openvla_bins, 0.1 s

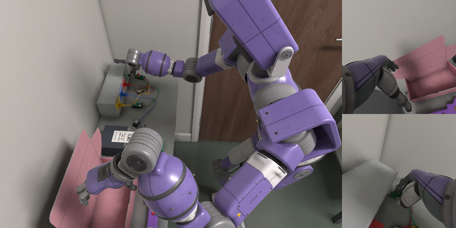R -213 -223 1394, -14 64 76, 4 -76 65, 7, tips 15 34 124, 24 57 125, 6 53 125, -10 43 56. L -157 195 647, 2 64 77, 99 -9 6, 96, tips 15 12 123, 21 -106 124, 4 -106 125, -13 -107 122. Base. Camera 987, -2 -64 -77

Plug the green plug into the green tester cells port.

125 128 127 128 128 128 0 128 128 128 128 128 128 128 128 128 128 128 128 128 128 128 128 128 128 255 128 128 128 128 128 128 128 128 128 128 128 128 128 128 128
